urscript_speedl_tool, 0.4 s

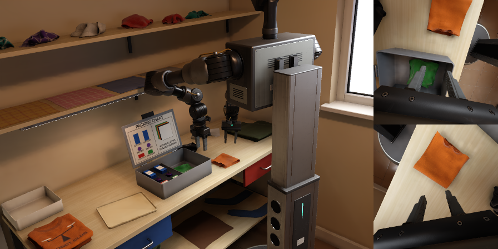R 197 869 1909, -8 99 -8, -100 -8 4, 46. L 24 816 1743, 4 100 2, 64 -1 -77, 46. Base. Camera 1746, -3 36 93, 100 7 0

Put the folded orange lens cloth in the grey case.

speedl(in_tool([-0.017, 0.005, -0.005, -0.05, 0.08, 0.64]), a=5) # right
rq_move(149) # right
speedl(in_tool([0.079, -0.032, 0.020, -0.01, 0.13, 0.00]), a=5) # left
rq_move(148) # left
set_base([0.000, 0.000, 0.000])
